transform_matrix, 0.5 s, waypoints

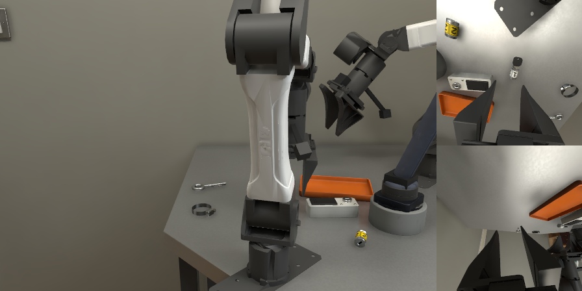R 260 -172 107, 35 55 -76, -91 37 -16, 44. L 149 143 67, 2 -3 -100, 76 65 0, 50. Camera -308 710 392, 73 -62 -31, -65 -76 -3
right matrix: -0.195 -0.915 0.354 0.260 -0.749 0.372 0.548 -0.172 -0.633 -0.159 -0.758 0.107; gripper: 0.044
left matrix: -0.647 0.762 0.023 0.149 0.762 0.647 -0.028 0.143 -0.036 0.000 -0.999 0.067; gripper: 0.050

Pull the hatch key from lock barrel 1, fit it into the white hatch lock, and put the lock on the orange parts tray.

right matrix: -0.196 -0.914 0.354 0.260 -0.749 0.373 0.548 -0.172 -0.633 -0.158 -0.758 0.107
left matrix: -0.619 0.785 -0.002 0.149 0.785 0.619 0.013 0.158 0.011 0.006 -1.000 0.020
